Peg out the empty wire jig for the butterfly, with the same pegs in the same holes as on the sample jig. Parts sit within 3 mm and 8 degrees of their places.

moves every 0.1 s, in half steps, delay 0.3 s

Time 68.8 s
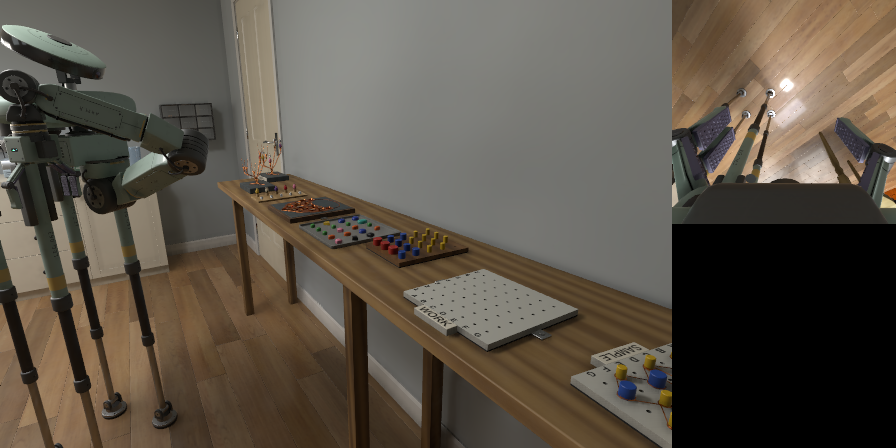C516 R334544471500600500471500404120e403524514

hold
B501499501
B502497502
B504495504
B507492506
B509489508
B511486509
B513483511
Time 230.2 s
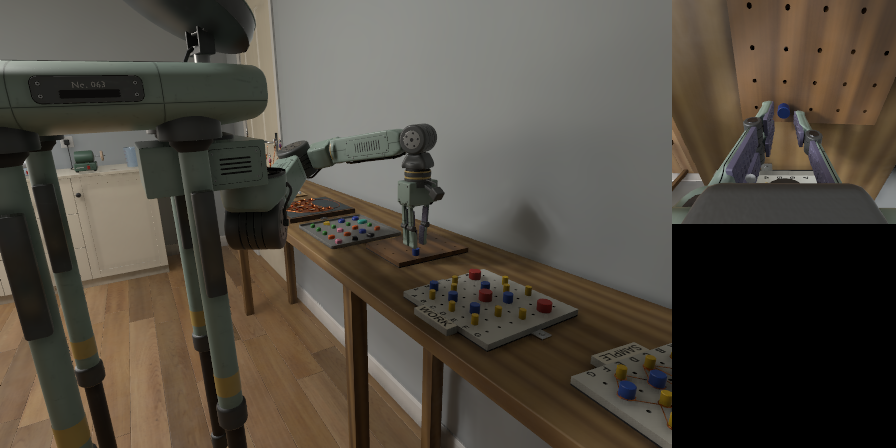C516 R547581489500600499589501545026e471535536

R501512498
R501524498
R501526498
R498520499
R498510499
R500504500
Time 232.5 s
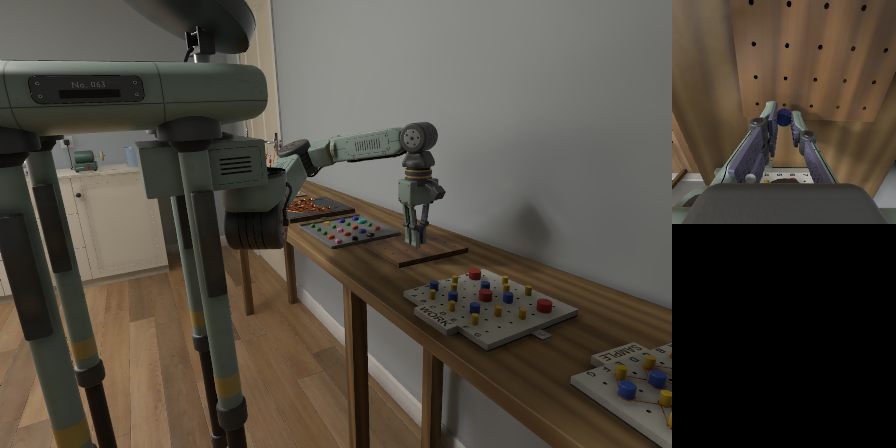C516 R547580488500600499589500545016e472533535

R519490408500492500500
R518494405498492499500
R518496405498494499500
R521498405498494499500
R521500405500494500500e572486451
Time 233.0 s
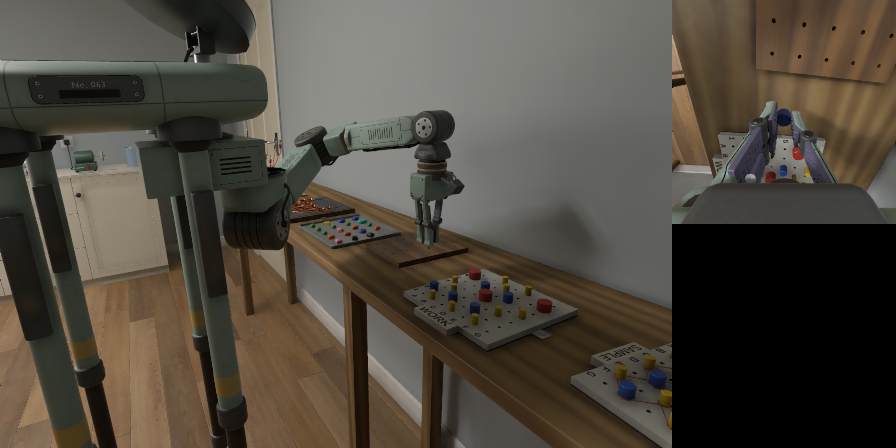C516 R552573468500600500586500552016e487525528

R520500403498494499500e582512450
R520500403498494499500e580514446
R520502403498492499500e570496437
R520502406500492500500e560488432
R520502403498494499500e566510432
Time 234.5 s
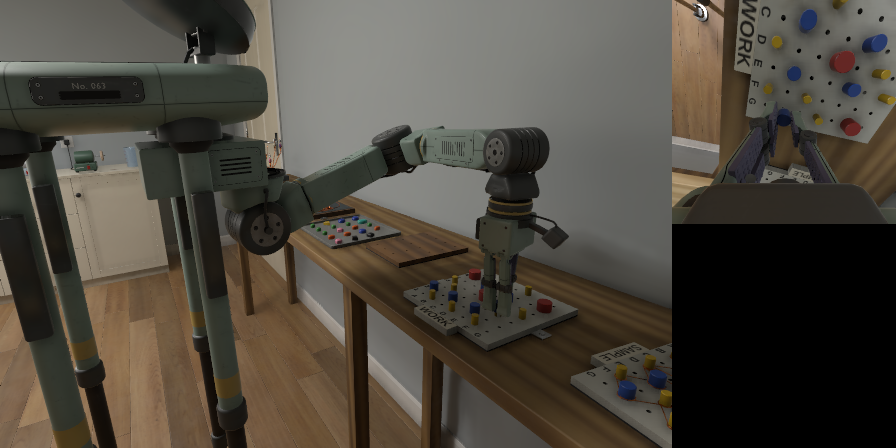C516 R566580401499600500575500566016e534525485

hold
R501508498
R503516500
R503518500
R500516500
R498516499
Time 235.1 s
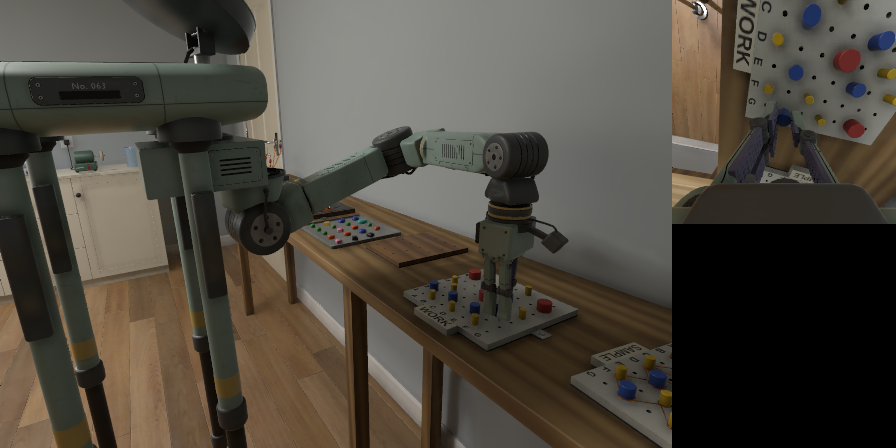C516 R566581401499600500575501566016e534526485

R500516500
R500510500
hold
hold
R500502500500500500510
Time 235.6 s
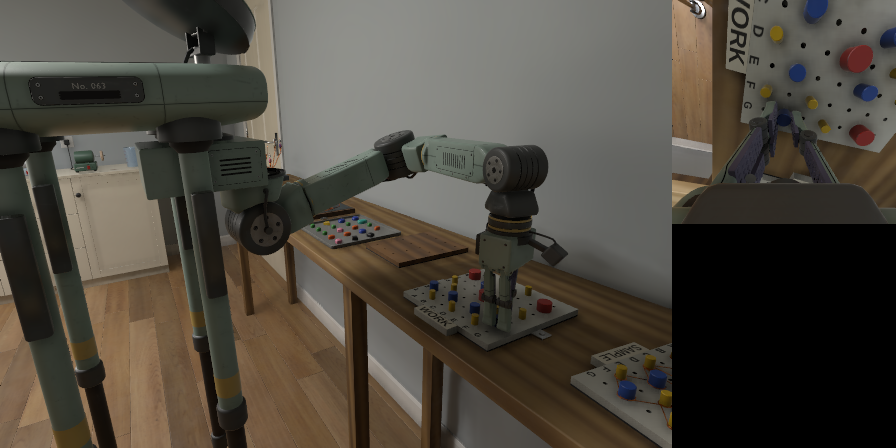C516 R566586401499600500575501566016e535528485

R500502500500500500508
hold
hold
R500492500
R500480500
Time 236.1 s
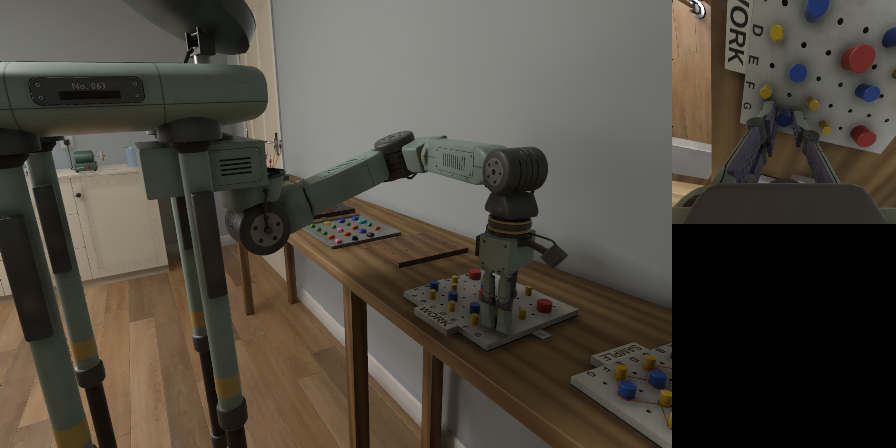C516 R566586401499600500575501566024e535528485

R499466502
R496452502
R488440506500500500540
R475430511500500500540
R456428520500498500540
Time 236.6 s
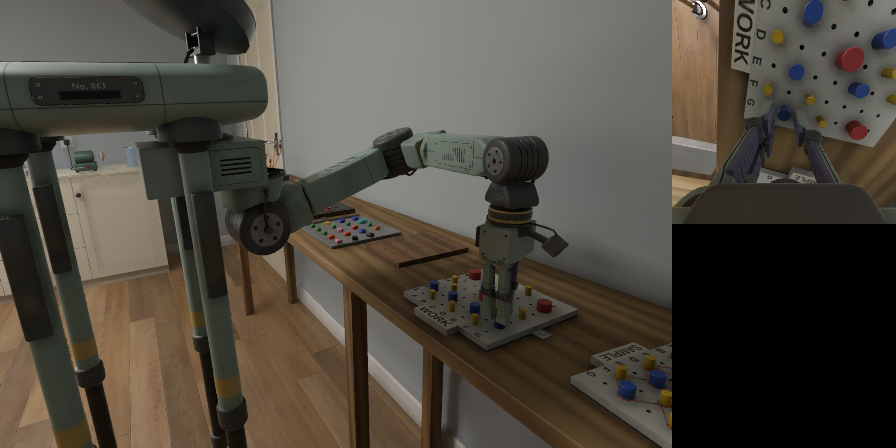C516 R565581401499600500575501566024e534526485

R439432528500500500539
R431442532
R428454532
R431464532
R440474526
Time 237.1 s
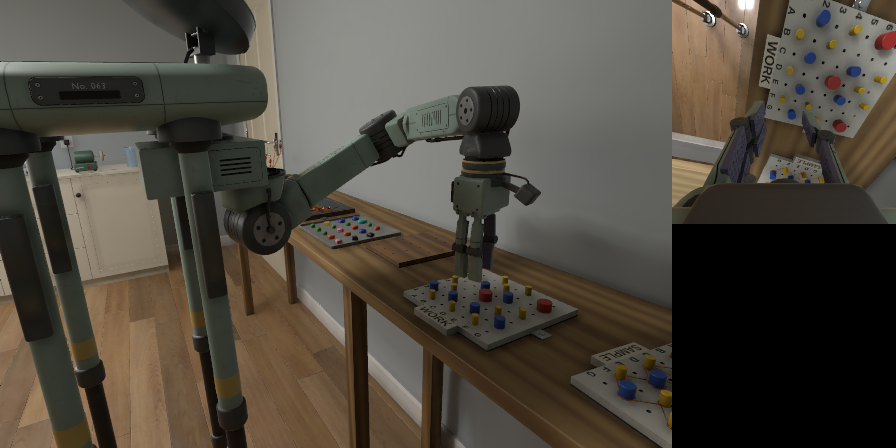C516 R554562406500600499575500566052e527517490

R451482521
R464490516e488500516
R479494509e496504509
hold
hold
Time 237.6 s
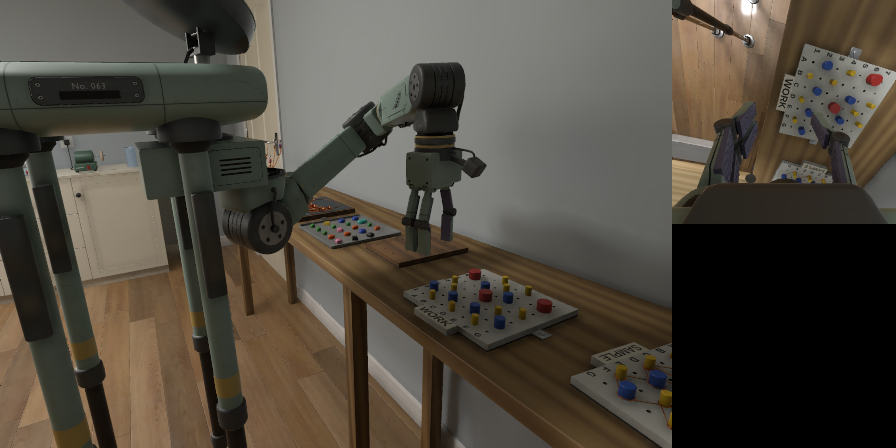C516 R539555413500600499575500566070e518512499

hold
hold
hold
hold
hold
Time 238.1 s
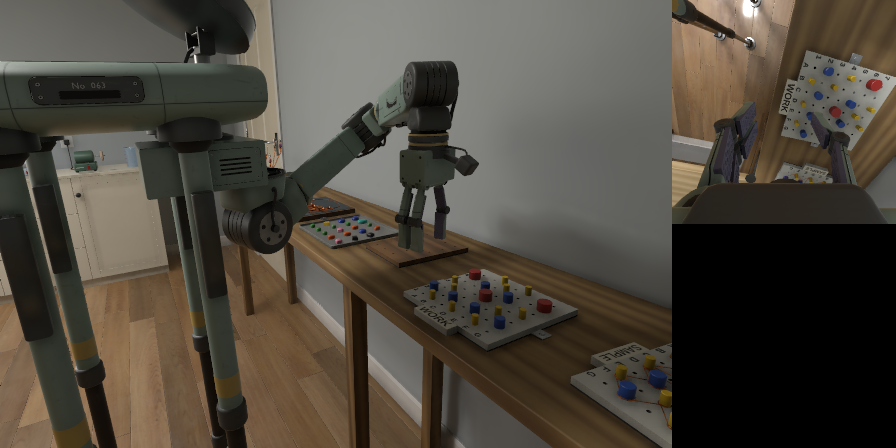C516 R536554414500600500575500566070e518513500

hold
hold
hold
hold
hold
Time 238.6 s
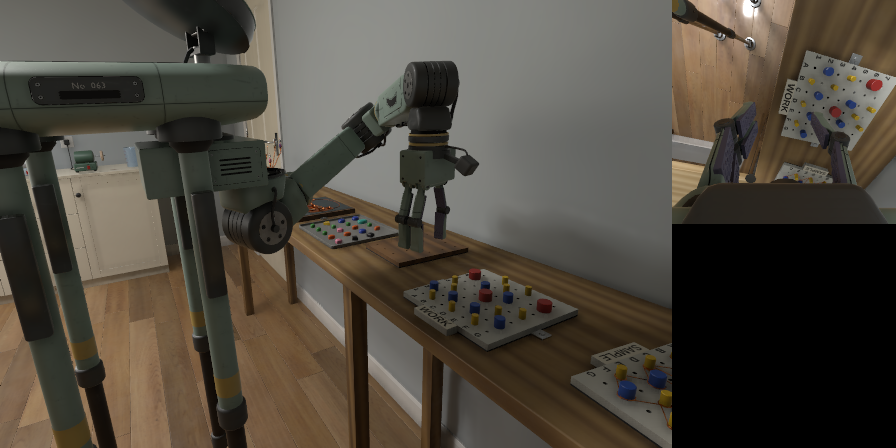C516 R536554414500600500575501566070e518513500

hold
hold
hold
hold
hold
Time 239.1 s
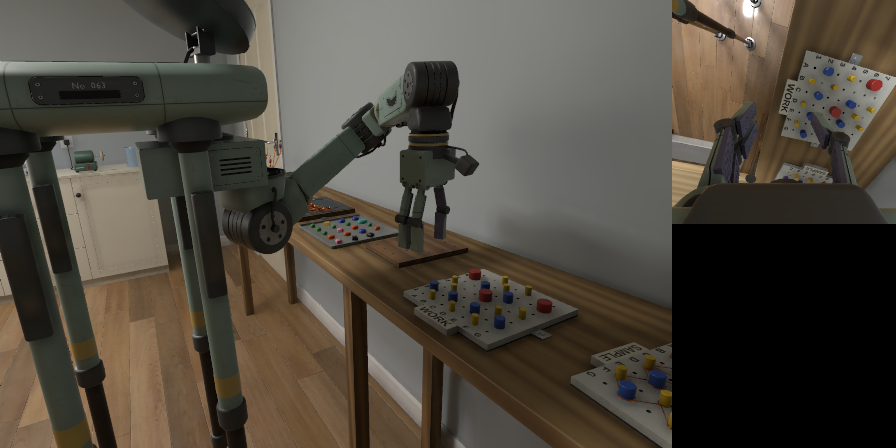C516 R536554414500600500575501566070e518513500

done
